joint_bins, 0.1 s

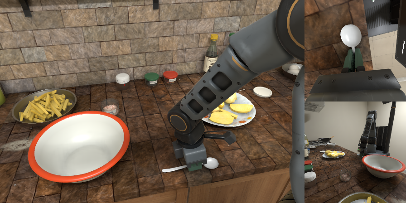R joints -24 10 138 -16 38 -48, 330 88 16, -1 -19 -98, -100 8 0, 5. Torso joints 502. Camera -62 287 526, 81 -16 -57, -21 -98 -1

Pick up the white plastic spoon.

129 124 128 133 131 122 1 128
